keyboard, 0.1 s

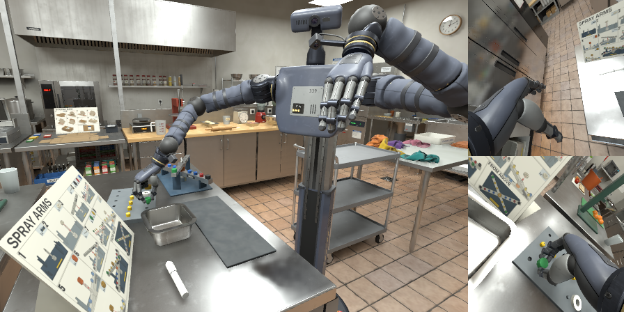R -339 420 923, 0 100 0, -86 0 -51, 16, tips 14 29 125, 25 60 126, 6 60 125, -10 41 58, -21 40 53. L 205 65 516, 0 100 0, 60 0 80, 96, tips 15 12 123, 21 -106 124, 4 -106 125, -13 -107 122, -28 -104 102. Base. Camera 1392, 0 26 97, 100 -1 0

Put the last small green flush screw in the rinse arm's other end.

R> d3 r12 w20 x15 ring 0 1 -1 little 0 0 -1
